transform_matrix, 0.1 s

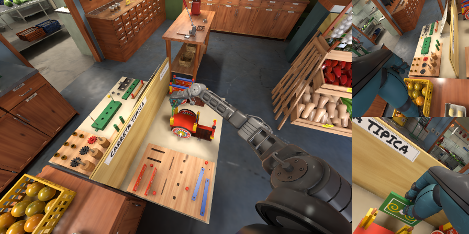R 612 -476 1122, 17 10 -98, 91 38 19, 1, tips 15 37 124, 24 53 126, 5 54 124, -10 43 56. L 420 401 1542, 0 0 -100, -88 47 0, 96, tips 15 12 123, 21 -106 124, 4 -106 125, -13 -107 122. Base. Head -48 55. Camera 209 -54 1805, 39 -43 -81, -74 -67 0
right matrix: -0.389 0.905 0.170 0.612 0.921 0.378 0.097 -0.476 0.023 0.194 -0.981 1.122; gripper: 0.001; thumb: 0.015 0.037 0.124; index: 0.024 0.053 0.126; middle: 0.005 0.054 0.124; ring: -0.010 0.043 0.056
left matrix: -0.475 -0.880 -0.001 0.420 -0.880 0.475 -0.004 0.401 0.004 -0.001 -1.000 1.542; gripper: 0.096; thumb: 0.015 0.012 0.123; index: 0.021 -0.106 0.124; middle: 0.004 -0.106 0.125; ring: -0.013 -0.107 0.122
base: 0.000 0.000 0.000
head: -0.830 0.952

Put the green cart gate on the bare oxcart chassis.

right matrix: -0.388 0.906 0.170 0.613 0.921 0.377 0.097 -0.476 0.024 0.194 -0.981 1.114; gripper: 0.000; thumb: 0.019 0.061 0.115; index: 0.021 0.041 0.121; middle: 0.005 0.046 0.121; ring: -0.010 0.042 0.057
left matrix: -0.475 -0.880 -0.001 0.420 -0.880 0.475 -0.004 0.401 0.004 -0.001 -1.000 1.541
